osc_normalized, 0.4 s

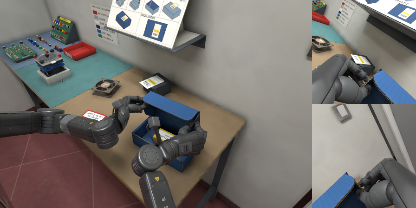R 578 -183 166, 85 40 -34, 46 -88 12, 0, tips 18 39 123, 22 57 127, 4 53 124, -12 53 121, -28 50 109. L 565 24 166, 89 -30 -33, -36 -93 -12, 1, tips 17 -41 123, 21 -58 127, 3 -55 125, -12 -53 121, -27 -50 109. Base. Camera 167 -395 643, 56 52 -64, 66 -75 -3

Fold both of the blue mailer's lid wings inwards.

[-0.147, -0.023, -0.152, 0.009, -0.151, 0.012, 1.00, -0.010, -0.003, 0.007, 0.000, 0.000, 0.000, 0.000, 0.000, 0.000, 0.000, 0.000, 0.000, 0.000, 0.000, 0.000, -0.154, 0.003, -0.151, 0.017, -0.156, -0.009, 1.00, -0.007, 0.003, 0.003, -0.001, 0.009, -0.004, 0.000, 0.000, 0.000, 0.000, 0.007, -0.001, 0.000, 0.000, 0.000, 0.000, 0.000, 0.000]
